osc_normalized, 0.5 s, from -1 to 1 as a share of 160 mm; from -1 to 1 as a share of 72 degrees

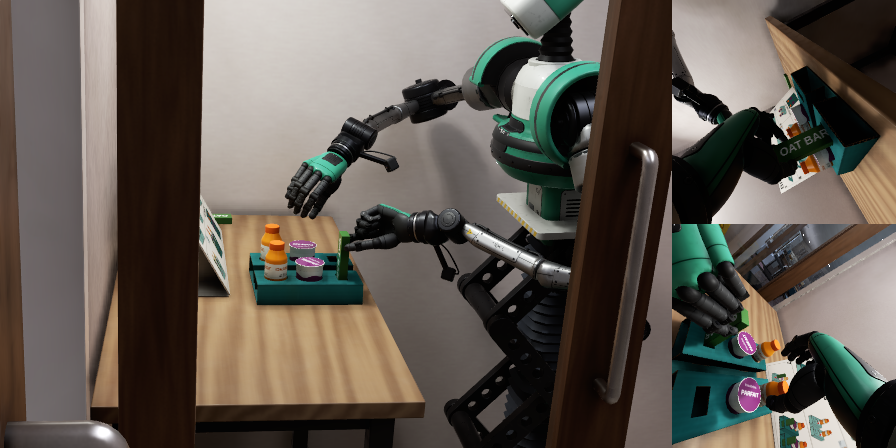R 484 -79 151, 45 14 -88, 38 87 33, 67, tips 15 5 125, 21 88 125, 4 87 125, -12 89 122, -27 87 109. L 411 13 115, 96 4 -28, -4 100 1, 18, tips 15 -23 124, 15 -67 125, 7 -45 63, -10 -42 56, -22 -42 51. Base. Camera 702 1785 699, -14 -95 -29, -99 13 6

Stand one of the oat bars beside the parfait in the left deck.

[0.000, 0.000, 0.000, 0.000, 0.000, 0.000, -0.42, 0.000, 0.000, 0.000, 0.000, 0.000, 0.000, 0.000, 0.000, 0.000, 0.000, 0.000, 0.000, 0.000, 0.000, 0.000, 0.003, -0.002, -0.171, -0.002, -0.006, 0.000, 0.93, -0.002, 0.013, 0.006, -0.003, -0.016, 0.006, 0.000, 0.000, 0.000, 0.003, -0.007, -0.004, 0.000, 0.000, 0.000, 0.000, 0.000, 0.000]
